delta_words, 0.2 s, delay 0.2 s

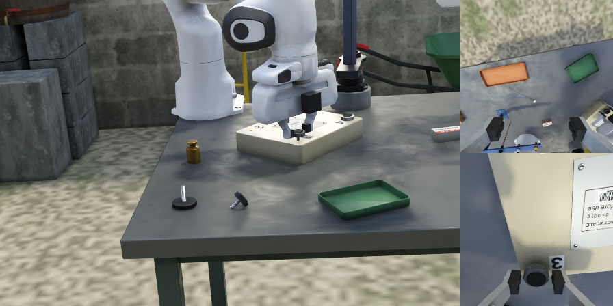R 103 437 1373, 0 100 0, 78 0 63, 38. L 394 204 1065, 0 100 0, -97 0 25, 80. Camera 504, -2 33 94, 100 8 0

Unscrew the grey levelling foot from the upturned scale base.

R right 0 cw 50 L right 0
